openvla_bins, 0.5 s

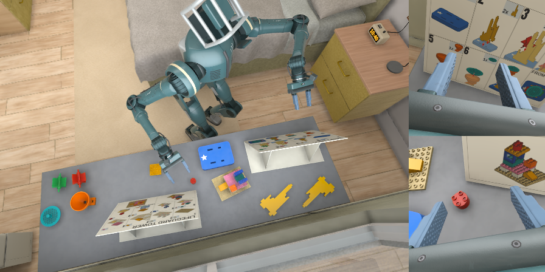R -123 205 1174, 47 82 34, -82 55 -19, 86. L 485 -150 1117, 24 94 25, -96 27 -10, 55. Base. Camera 1256, -2 -36 -93

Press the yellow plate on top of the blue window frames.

46 108 158 141 147 194 199 128 128 128 128 128 128 127 128 128 128
